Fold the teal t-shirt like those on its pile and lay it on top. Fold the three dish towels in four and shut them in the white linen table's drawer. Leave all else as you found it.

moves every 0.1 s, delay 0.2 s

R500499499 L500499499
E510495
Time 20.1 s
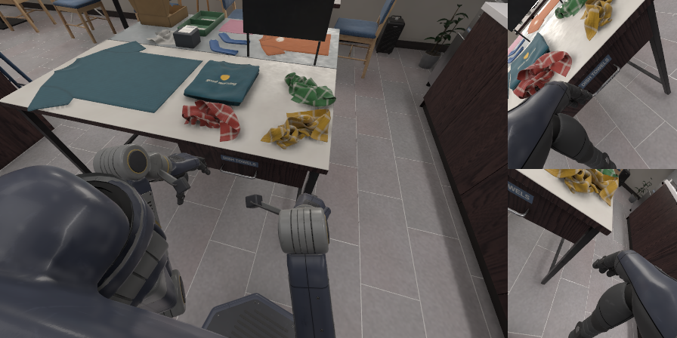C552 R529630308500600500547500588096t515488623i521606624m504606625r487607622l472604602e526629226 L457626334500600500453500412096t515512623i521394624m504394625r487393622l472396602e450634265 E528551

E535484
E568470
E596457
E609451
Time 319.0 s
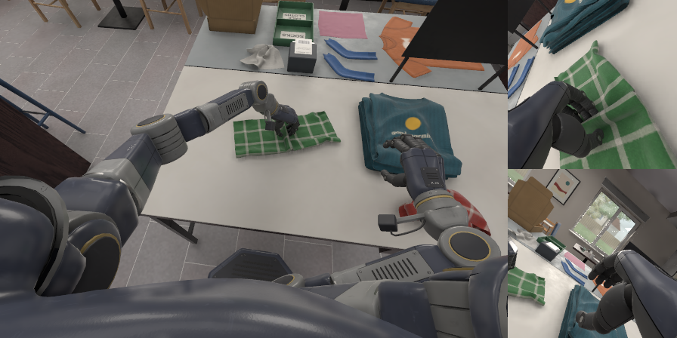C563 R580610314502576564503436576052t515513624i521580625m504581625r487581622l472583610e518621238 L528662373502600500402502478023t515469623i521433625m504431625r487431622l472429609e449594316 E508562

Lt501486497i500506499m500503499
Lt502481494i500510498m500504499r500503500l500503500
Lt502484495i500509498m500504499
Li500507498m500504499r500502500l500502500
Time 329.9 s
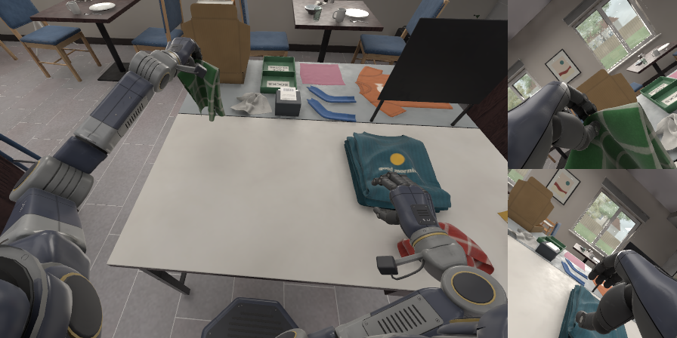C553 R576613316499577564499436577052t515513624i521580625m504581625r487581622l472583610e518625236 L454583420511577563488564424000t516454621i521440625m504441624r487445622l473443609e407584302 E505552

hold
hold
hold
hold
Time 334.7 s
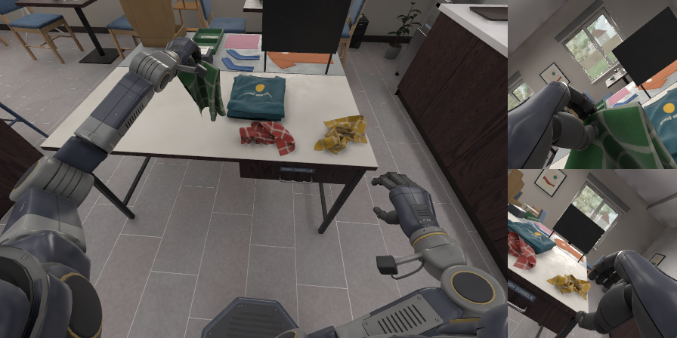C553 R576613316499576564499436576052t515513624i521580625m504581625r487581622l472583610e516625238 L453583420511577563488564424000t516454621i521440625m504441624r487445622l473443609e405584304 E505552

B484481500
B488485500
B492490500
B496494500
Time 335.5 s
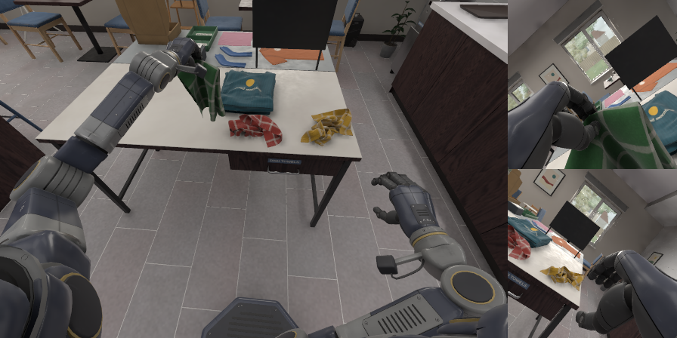C553 R576613316499577564499436577052t515513624i521580625m504581625r487581622l472583610e517625236 L453583420511577563488564424000t516454621i521440625m504441624r487445622l473443609e406584303 E505552

hold
hold
hold
hold
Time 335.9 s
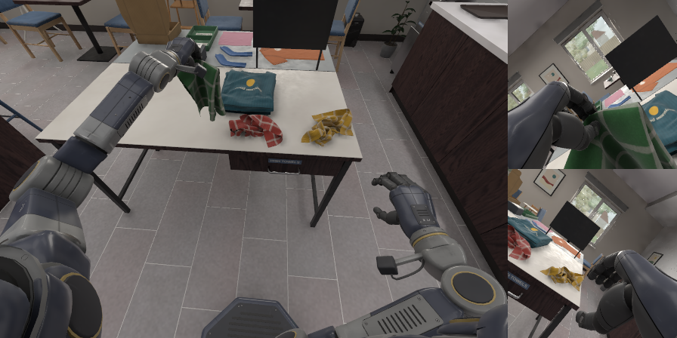C553 R576613316499577564499436576052t515513624i521580625m504581625r487581622l472583610e518625236 L454583420511577563488564424000t516454621i521440625m504441624r487445622l473443609e406584302 E505552

hold
hold
hold
hold
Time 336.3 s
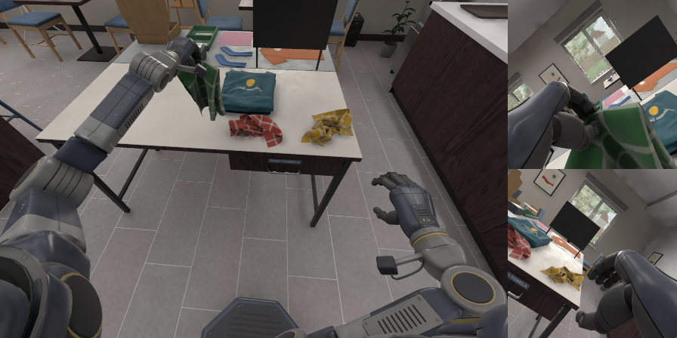C553 R576613316499577564499436577052t515513624i521580625m504581625r487581622l472583610e518625236 L454583420511577563488564424000t516454621i521440625m504441624r487445622l473443609e407584302 E505552

hold
hold
hold
hold
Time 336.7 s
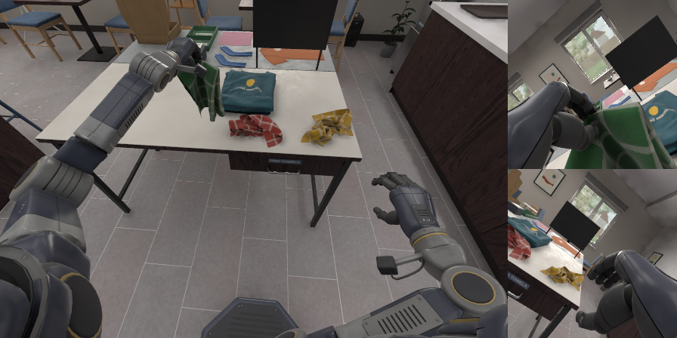C553 R576613316499577564499436577052t515513624i521580625m504581625r487581622l472583610e518625236 L454583420511577563488564424000t516454621i521440625m504441624r487445622l473443609e406584302 E505552

hold
hold
hold
hold
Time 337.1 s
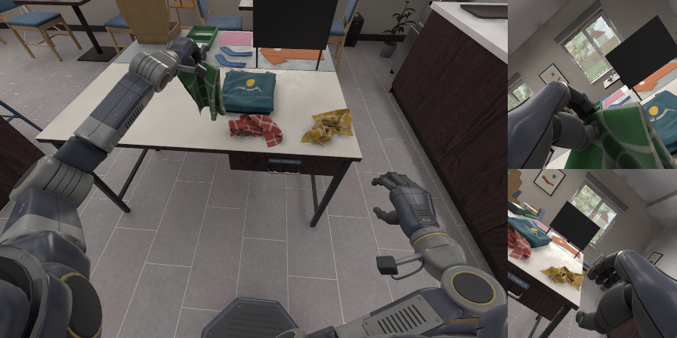C553 R576613316499577564499436577052t515513624i521580625m504581625r487581622l472583610e518625236 L454583420511577563488564424000t516454621i521440625m504441624r487445622l473443609e407584302 E505552

hold
hold
R501501499
R501504499e501504500 L501498498e500501502
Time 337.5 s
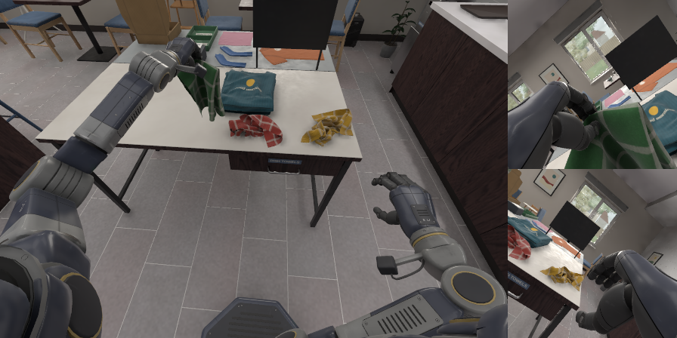C553 R576613316499577564499436577052t515513624i521580625m504581625r487581622l472583610e518625236 L454583420511577563488564424000t516454621i521440625m504441624r487445622l473443609e407584302 E505552

R500507498e501508500 Le500502502
R500508498e501510500 L500498499e500503503
R500510499e501512500 Le500503503
R501512499e501514500 Le500504503
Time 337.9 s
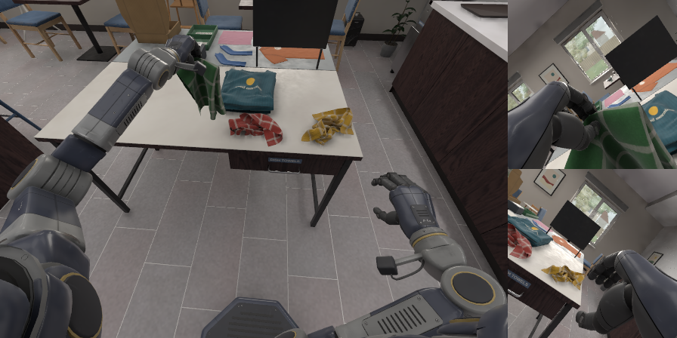C553 R576613316499577564499436577052t515513624i521580625m504581625r487581622l472583610e517624236 L454581419511577563488564424000t516454621i521440625m504441624r487445622l473443609e406582303 E505552

R501514499e502516499 Le500505504
R501516499e501517499 Le500506504
R501518499e501519500 Le500507504
R501519498e501520500 Le500507504
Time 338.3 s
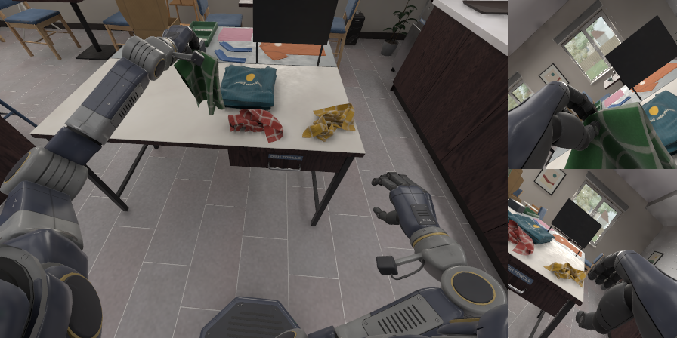C553 R576613316499577564499436577052t515513624i521580625m504581625r487581622l472583610e518624236 L453575420511577563488564424000t516454621i521440625m504441624r487445622l473443609e406578304 E505552

R500520498e500520500 Le501507504
R500520499e500520499 Le501507504
R500521499e500520499 Le501507504
R501522499e500520500 Le502507504
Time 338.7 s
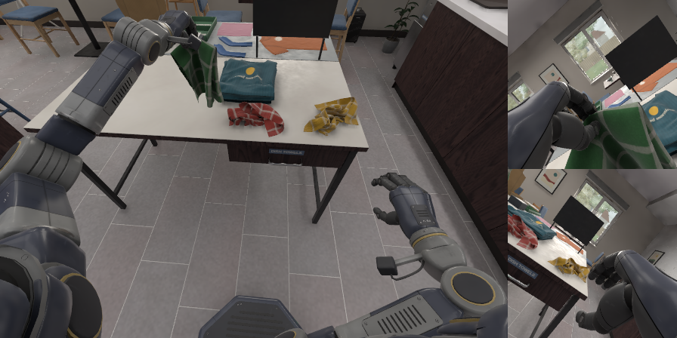C553 R576613316499577564499436577052t515513624i521580625m504581625r487581622l472583610e517624236 L453567420511577563488564424000t516454621i521440625m504441624r487445622l473443609e406574305 E505552

R501521499e500520500 Le502507504
R501521499e500520500 Le503507504
R500520499e500520500 Le503507504
R500519499e501521500 Le503507504
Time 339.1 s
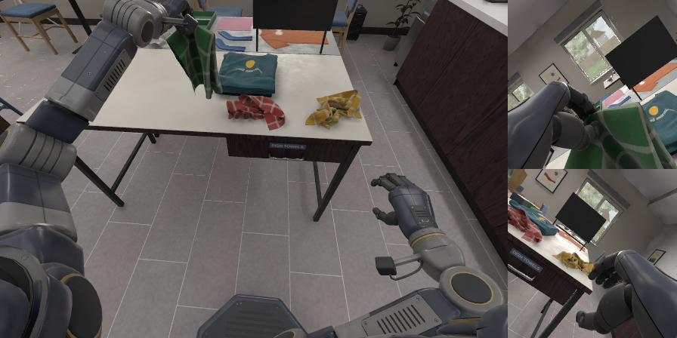C553 R576614316499576564499436576052t515513624i521580625m504581625r487581622l472583610e517623236 L453557420511577563488564424000t516454621i521440625m504441624r487445622l473443609e406567307 E505552

R501518499e503522500 Le503507503
R501517498e504522500 Le504507503
R501515498e503520499 Le504507503
R500513499e502516499 Le503506502
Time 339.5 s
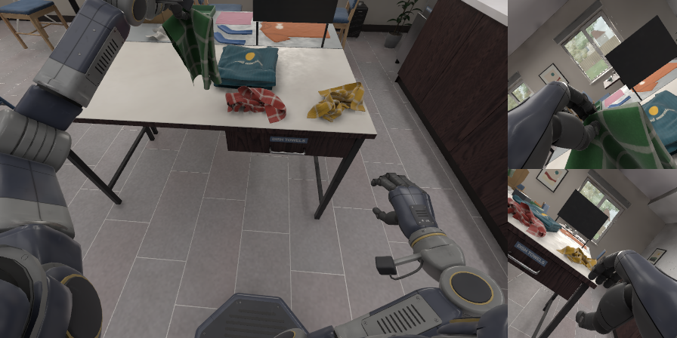C553 R576614316499577564499436577052t515513624i521580625m504581625r487581622l472583610e517623236 L453548420511577563488564424000t516454621i521440625m504441624r487445622l473443609e407561308 E505552

R500510499e501512500 L501499498e503504502
R500508499e500509500 L501500498e503504502
R501507499e500506500 L501500499
R501505499e500504500
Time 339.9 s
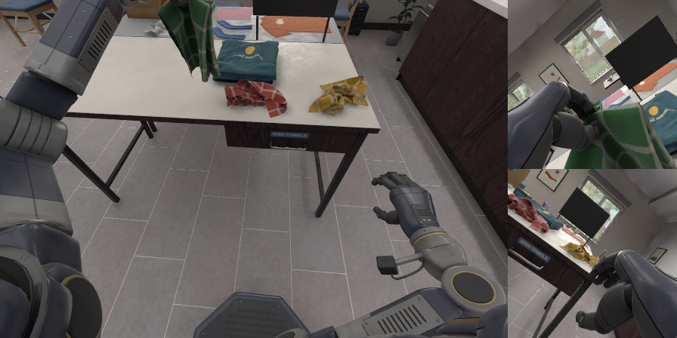C553 R576613316499576564499436576052t515513624i521580625m504581625r487581622l472583610e518624236 L453542420511577563488564424000t516454621i521440625m504441624r487445622l473443609e408558309 E505552

Re500502500
hold
hold
hold
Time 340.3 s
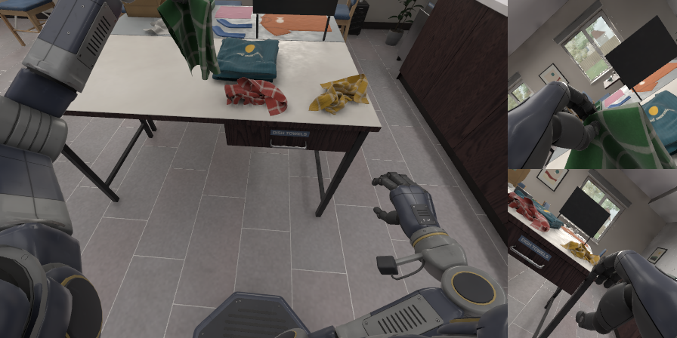C553 R576613316499577564499436576052t515513624i521580625m504581625r487581622l472583610e518625236 L454541420511577563488564424000t516454621i521440625m504441624r487445622l473443609e409557309 E505552

R500500500
R500500502501499500500
R500501506502499499500e505503495
R499501510504498499500e507504491
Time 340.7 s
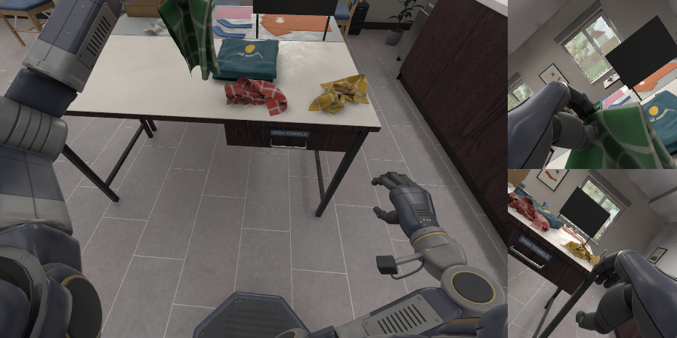C553 R576613316499576564498436576052t515513624i521580625m504581625r487581622l472583610e518625236 L454541420511577563488564424000t516454621i521440625m504441624r487445622l473443609e409557309 E505552

R498501514505497499500e510505490
R498500518506498498500e512505489
R496501522508497499500e515506487
R494502525508497499500e519507487
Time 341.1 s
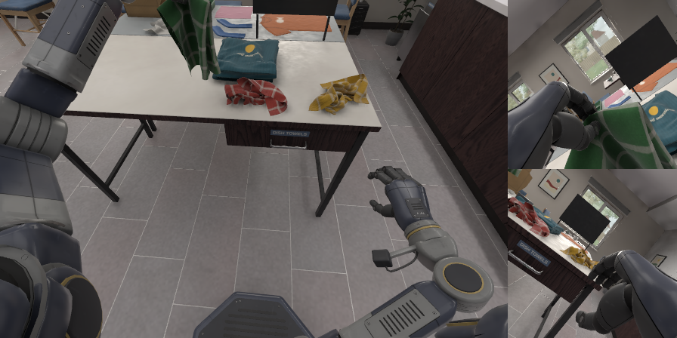C553 R575613322498573569495431572052t515513624i521580625m504581625r487581622l472583610e521626233 L454541420511577563488564424000t516454621i521440625m504441624r487445622l473443609e409557309 E505552

R492502528508498499500e521507488
R490503531509498500500e523507490
R488505532508498501500e526507493
R486506533507499502500e528506496
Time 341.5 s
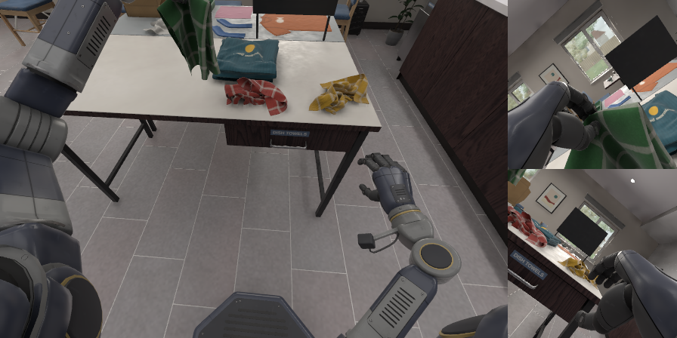C553 R572613334496564577491423563052t515513624i521580625m504581625r487581622l472583610e529629228 L454540420511577563488564424000t516454621i521440625m504441624r487445622l473443609e409557309 E505552

R483507534507500502500e528506499
R481510535506501503500e528505504
R479512534504502503500e527505508
R477514532503502503500e526504512
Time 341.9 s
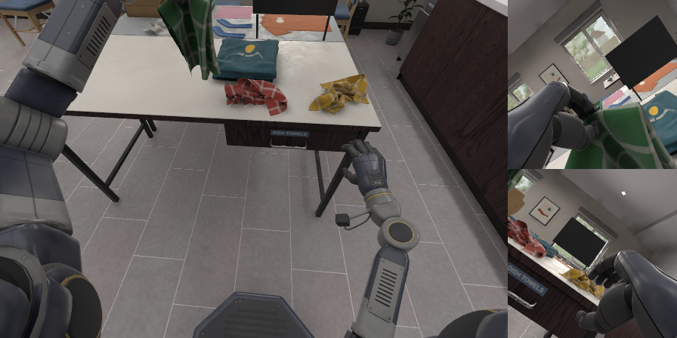C553 R564616350493555583493417555052t515513624i521580625m504581625r487581622l472583610e541632226 L454541420511577563488564424000t516454621i521440625m504441624r487445622l473443609e409557309 E505552

R475516531501503502500
R474517529500504502500
R474517525499504502500
R473519521497504501500
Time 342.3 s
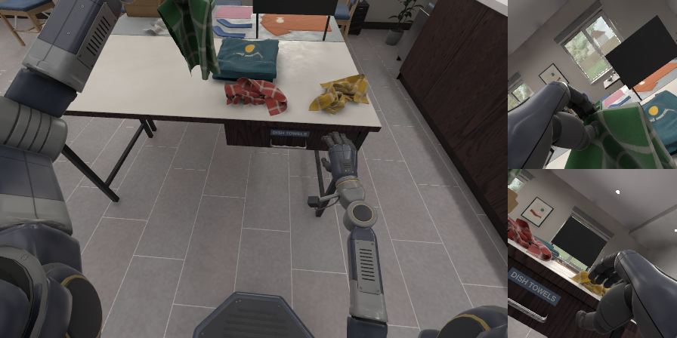C553 R554623365494553585498415553052t515513624i521580625m504581625r487581622l472583610e552634231 L454541420511577563488564424000t516454621i521440625m504441624r487445622l473443609e409557309 E505552

R473518518497505500500e507499521
R475517515497505499500
R476515511496504499500
R479514508496503499500
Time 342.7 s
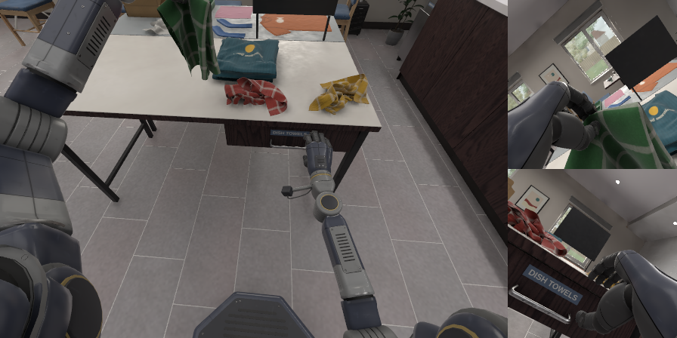C553 R542632374499556583503417556052t515513624i521580625m504581625r487581622l472583610e558634240 L454541420511577563488564424000t516454621i521440625m504441624r487445622l473443609e409557309 E505552

R481512505497503499500
R486509504498503499500
R489506502498502499500
R493503501
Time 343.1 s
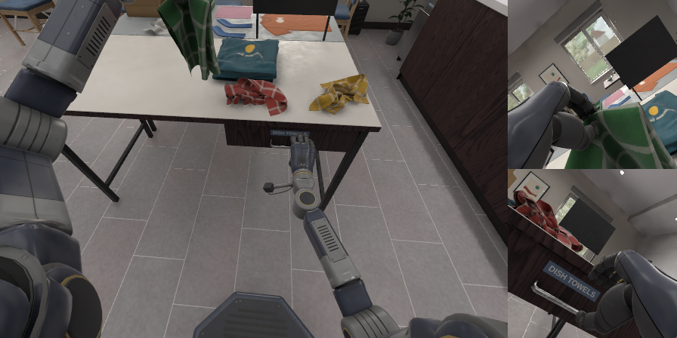C553 R534637377504560580504420560052t515513624i521580625m504581625r487581622l472583610e559633247 L454541420511577563488564424000t516454621i521440625m504441624r487445622l473443609e409557309 E505552

hold
hold
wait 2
R501502502t500501500i500499500m500499500r500498500l500499500
R501504505t500507500i500496500m500498500r500495500l500496500
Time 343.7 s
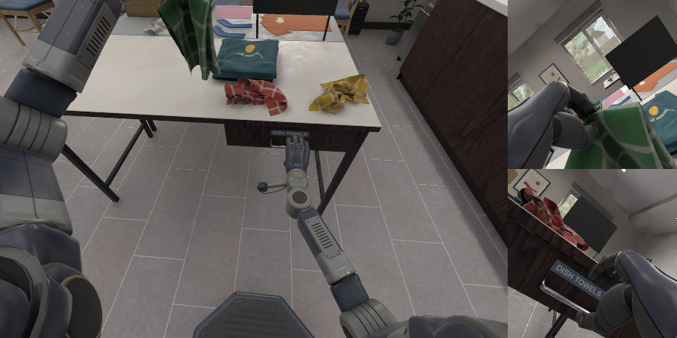C553 R531640378506561579505421561052t515513624i521580625m504581625r487581622l472583610e559633250 L454541420511577563488564424000t516454621i521440625m504441624r487445622l473443609e409557309 E505552

R501506509t500503500i500497500m500496500r500497500l500498500e498499510
R501508512t500508499i500496499m500497499r500494500l500494500
R501510512t501518497i500490499m500494499
R502509512t500504500i500495500m500495500r500495500
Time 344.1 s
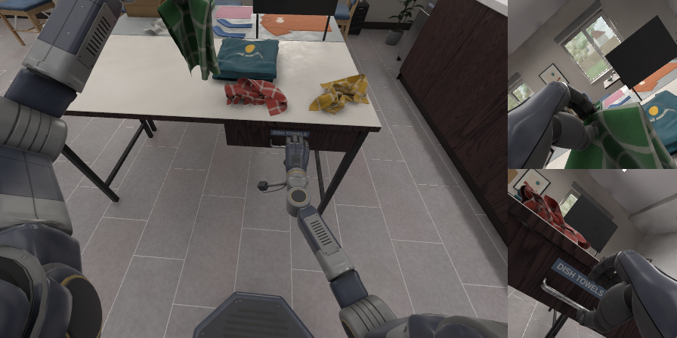C553 R531641381506561579505421561046t515517624i521577625m504579626r487578622l472580610e558632252 L454541420511577563488564424000t516454621i521440625m504441624r487445622l473443609e409557309 E505552

R502510512t500500501i500497501r500496500l500496500
R501510513t500496502i500499501m500496501r500496500l500496500
R501509513t500503500i500498500m500499500
R502509512t501515496i500492498m500496499
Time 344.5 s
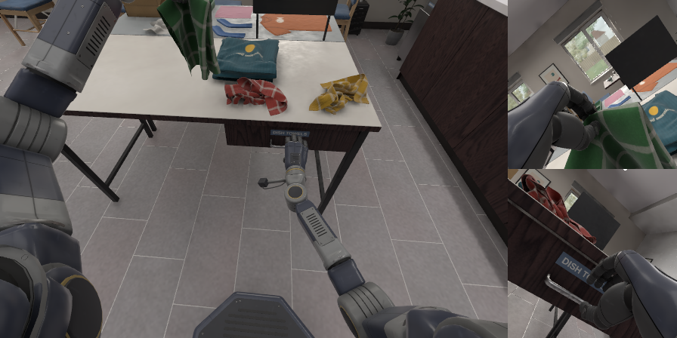C553 R532646387506561579505421561032t515525624i521571625m504573625r487572622l472575610e559631258 L454540419511577563488564424000t516454621i521440625m504441624r487445622l473443609e409557309 E505552

R502510512t500500499i500499500m500498500
R502509512t500496500
R501507510t499492502
R501505506
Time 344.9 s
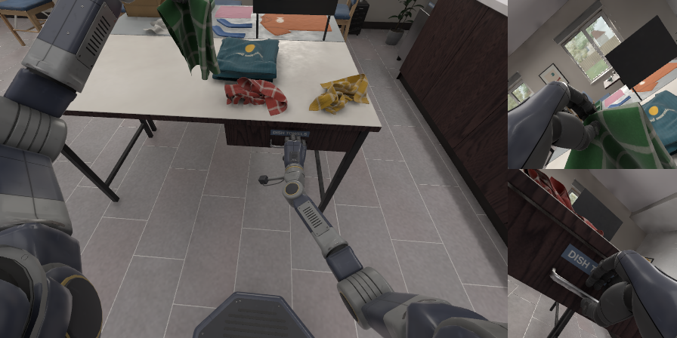C553 R532651393506561579505421561020t516533622i521566625m504569625r487569622l472572610e559629265 L454541419511577563488564424000t516454621i521440625m504441624r487445622l473443609e409557309 E505552

R501502502
hold
hold
Rt500505500i500495500m500495500r500495500l501496500
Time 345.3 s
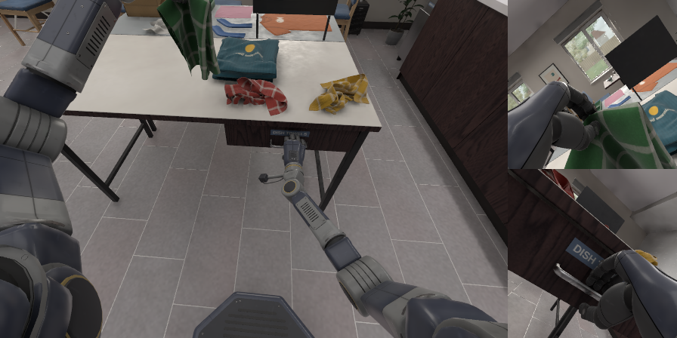C553 R533653396506561579505421561029t515525624i521569626m504569626r487569622l472572610e560627269 L454541419511577563488564424000t516454621i521440625m504441624r487445622l473443609e409557309 E505552

Ri500494500l501495500
Rt500505500i500494500m500494500r500494500l500495500
Rt500504500i500494500m500494500r500494500l500495500
Rt500504500i500494500m500494500r500494500l500494500
Rt500504500i500494500m500494500r500494500l500494500
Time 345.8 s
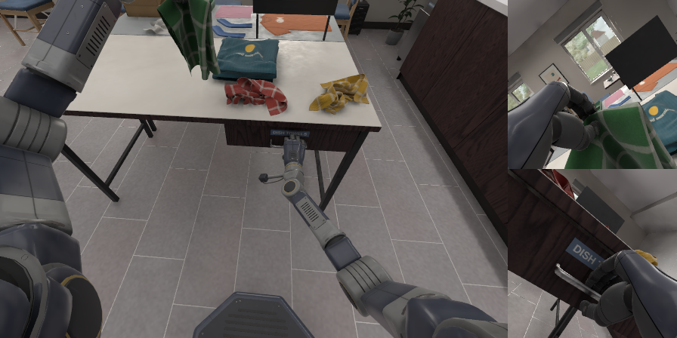C553 R533653396506561579505421561019t515529624i521563626m504564626r487564622l473567610e560627269 L454541419511577563488564424000t516454621i521440625m504441624r487445622l473443609e409557309 E505552

Rt500504500i500494500m500494500r500494500l500494500
Rt500504500i500494500m500494500r500494500l500494500
Rt500505500i500494500m500494500r500494500l500494500
Rt500505500l500495500
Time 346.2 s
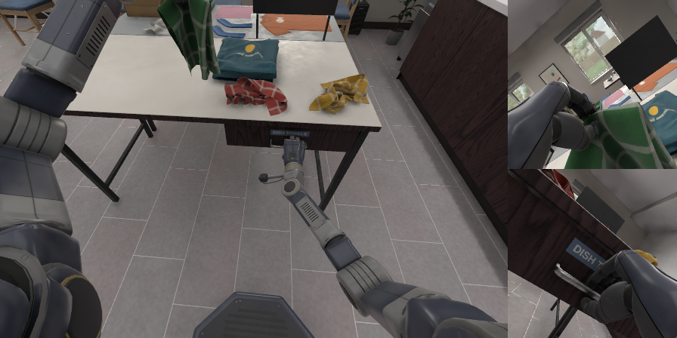C553 R533653396506561579505421561007t515534624i521556626m504557626r487557622l472560610e560627269 L454541419511577563488564424000t516454621i521440625m504441624r487445622l473443609e409557309 E505552

Rt500505500l500498499
Rt500501499i500497499m500499499r500497500l501498499
Rt501514495i499490497m501496498r500495499l501498499
Rt503526488i499484493m501493496
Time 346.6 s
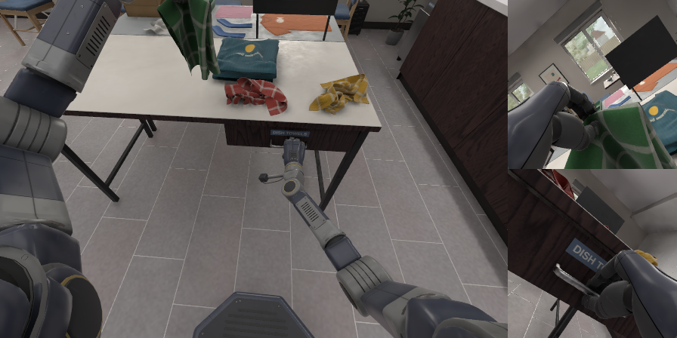C553 R533653396506561579504421561000t515538625i521552626m504551626r487551622l472555610e560627269 L454541419511577563488564424000t516454621i521440625m504441624r487445622l473443609e409557309 E505552

Rt504533482i498480490m501491495r501494497
Rt504532483r502494497l501497499
R499499496i494483491l500497499
R499498494t504530484
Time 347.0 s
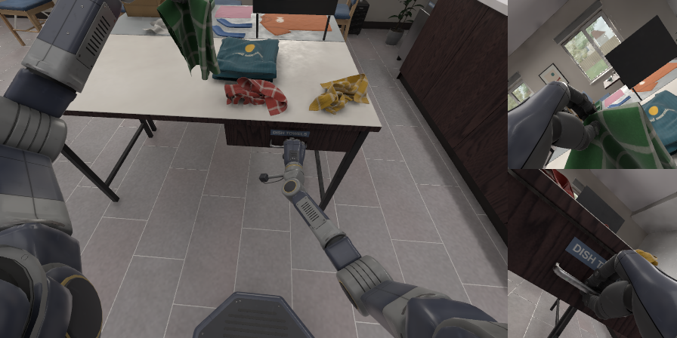C553 R533653396506561579504421561000t516541623i524549625m505546623r487548622l473555609e560627269 L454541419511577563488564424000t516454621i521440625m504441624r487445622l473443609e408557309 E505552

R499498492i497481491r501496498
R499498491l502496499
hold
hold
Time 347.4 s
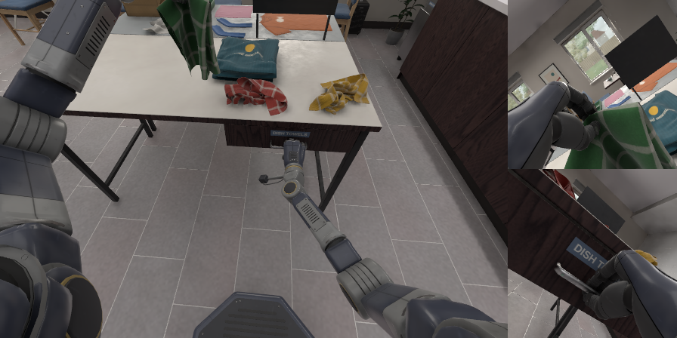C553 R532653394506561579504421561000t515542623i522550625m505546623r487549622l472556609e560627268 L454541419511577563488564424000t516454621i521440625m504441624r487445622l473443609e408557308 E505552

hold
hold
hold
hold
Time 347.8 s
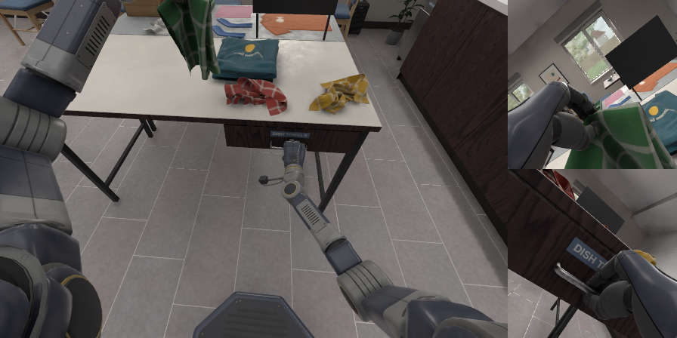C553 R532653394506561579504421561000t515542623i522550626m505546623r487549622l472555610e560628267 L453541419511577563488564424000t516454621i521440625m504441624r487445622l473443609e408557308 E505552

hold
hold
Rr501495497
hold
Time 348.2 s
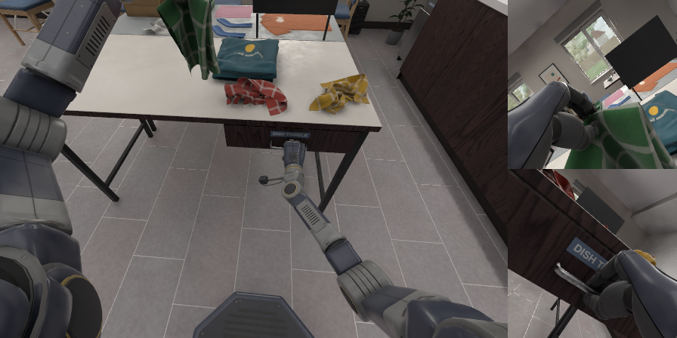C553 R532653394506561579504421561000t515542623i522550626m505546623r487549622l472555610e560628267 L453541419511577563488564424000t516454621i521440625m504441624r487445622l473443609e408557309 E505552

hold
Rt505529485
hold
hold
Ri497480490
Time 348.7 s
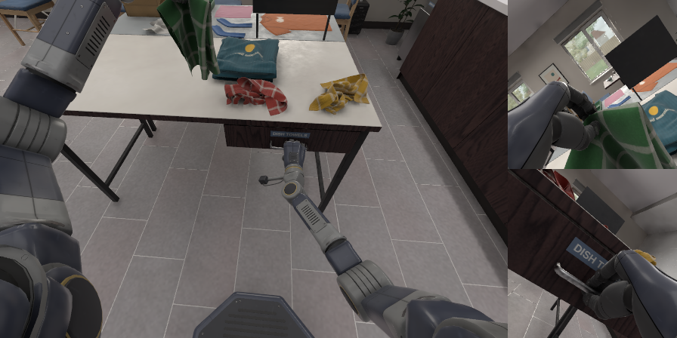C553 R532653394506561579504421561000t515542623i522550626m505546623r487548621l472555610e560628267 L453541419511577563488564424000t516454621i521440625m504441624r487445622l473443609e408557308 E505552

Rr501496498
hold
R500498496
R499498492
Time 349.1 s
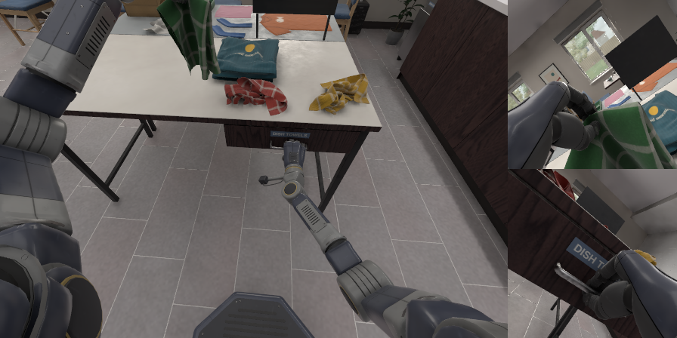C553 R532653394506561579504421561000t515541623i521550625m505546623r487548621l472555610e560628267 L453541419511577563488564424000t516454621i521440625m504441624r487445622l473443609e408557308 E505552

R499498488
R499498483
R498498480
R498498480
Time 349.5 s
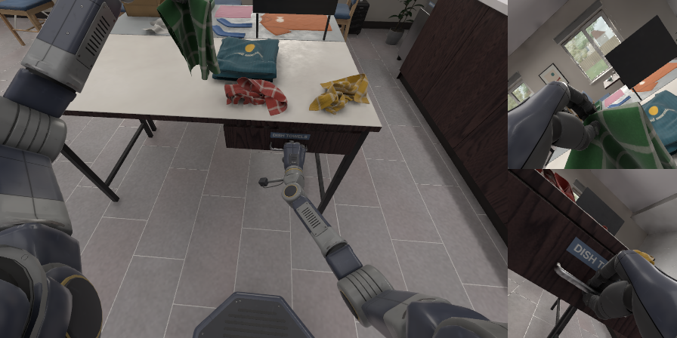C553 R532653391506561579504421561000t515541623i521550625m505546623r488548621l472555610e560628265 L453541419511577563488564424000t516454621i521440625m504441624r487445622l473443609e408557308 E505552

R499498481
R499498481l502496498
R498498480
R498498480
